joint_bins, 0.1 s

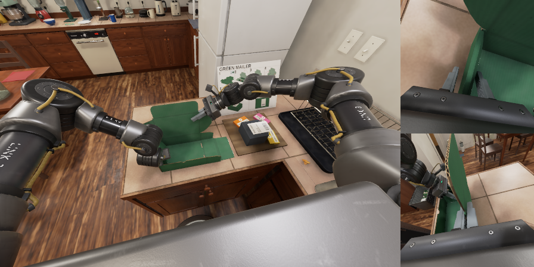R joints 86 38 -104 93 -22 29 67, 566 -78 191, -1 86 -51, 100 0 -3, 2. L joints 90 7 -127 115 -65 -42 22, 486 112 34, 48 0 -88, 6 -100 3, 39. Torso joints 870. Head -12 52. Camera 124 -15 645, 60 -13 -79, -21 -98 0

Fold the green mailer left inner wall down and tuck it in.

128 128 128 128 128 128 128 0 128 128 128 129 128 128 127 15 128 128 128
